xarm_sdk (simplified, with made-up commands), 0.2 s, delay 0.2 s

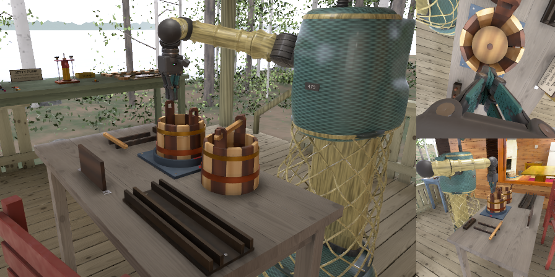R 609 -340 1022, 0 0 -100, 100 -5 0, 0. Base. Camera 1326 687 1271, -63 -71 -32, -75 66 1
arm.set_servo_cartesian([609.1, -340.2, 1022.1, -180.0, 0.3, 87.3])
arm.set_gripper_position(0)
base.move(0.0, 0.0, 0.0)

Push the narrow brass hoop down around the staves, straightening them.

arm.set_servo_cartesian([609.2, -340.1, 1014.4, -180.0, 0.2, 87.3])
